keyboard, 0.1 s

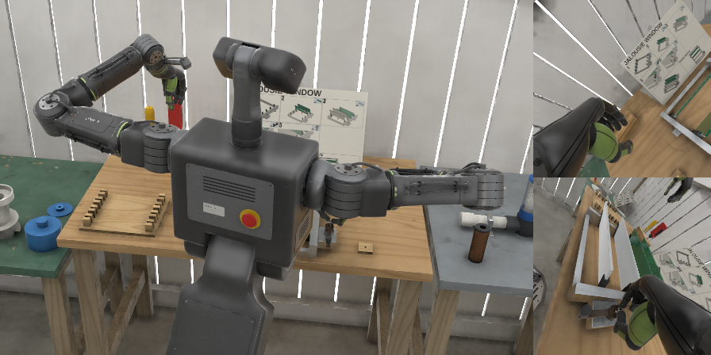R 210 1065 1513, 1 98 18, -81 -10 58, 0, tips 17 35 106, 19 54 108, 6 43 71, -10 41 62, -21 39 57. L -240 833 1762, -1 100 0, -37 0 -93, 26, tips 15 -26 125, 21 -67 125, 4 -67 125, -13 -68 122, -28 -70 109. Base. Camera 1134, 2 52 85, 100 -3 0

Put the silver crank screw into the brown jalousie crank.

R> d1 f2 w1 L> x1
